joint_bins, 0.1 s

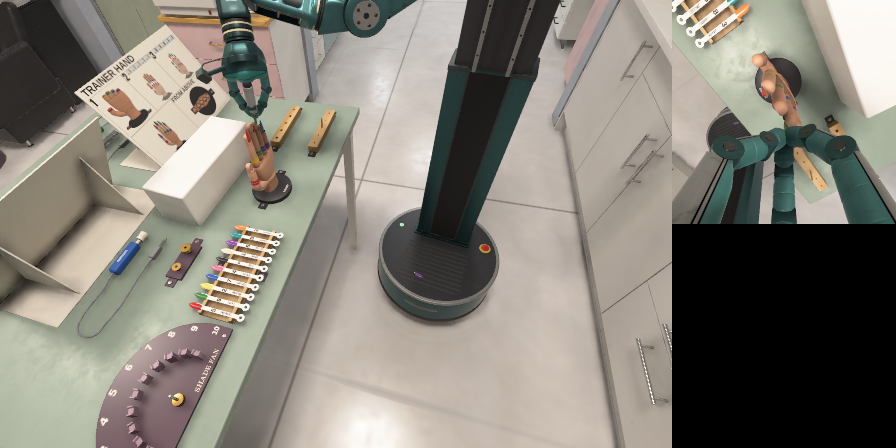R joints 64 54 57 40 -109 93, 383 -476 1116, 1 -8 -100, -82 -58 4, 0, tips 0 -5 152, 7 4 152, -6 3 152. Torso joints 826. Base. Camera 922 9 1556, -54 -30 -79, -41 91 -7

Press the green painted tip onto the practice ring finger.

128 127 128 128 129 127 15 128 128 128 128 128 128 128 128 128 128 128 128 128
